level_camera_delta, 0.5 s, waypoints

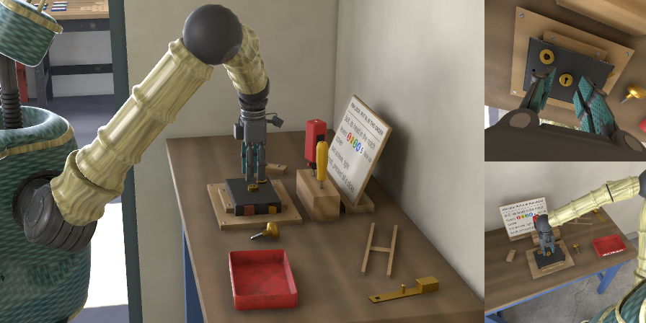R 27 750 1882, 0 100 1, 18 1 -98, 45. Base. Camera 852, 0 36 93, 100 0 0

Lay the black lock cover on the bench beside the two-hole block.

R500538498500502500500 B500500500
